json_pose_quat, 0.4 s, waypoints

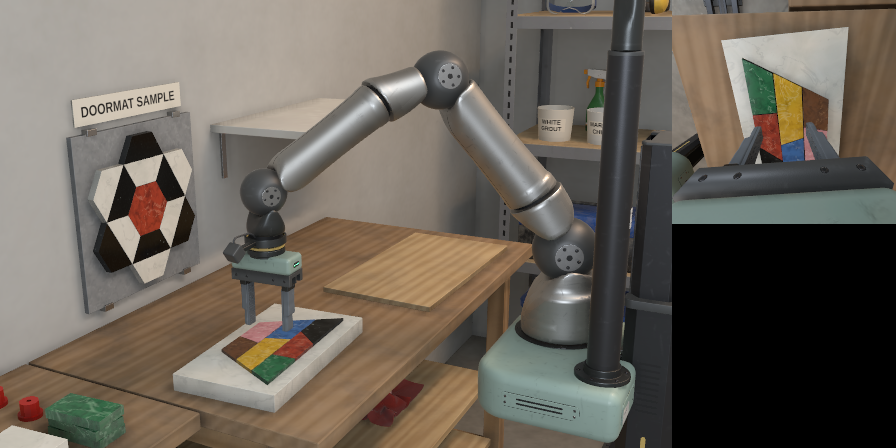R 446 359 941, 0 1 -100, 100 6 0, 62. Camera -307 1464 1490, 47 -84 -28, -88 -48 -2
{"arm": {"position": [0.446, 0.359, 0.941], "rotation": [0.001, -0.686, -0.728, -0.003], "gripper": 0.062}}

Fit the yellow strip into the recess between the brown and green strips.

{"arm": {"position": [0.415, 0.331, 0.988], "rotation": [0.001, -0.686, -0.728, -0.001]}}
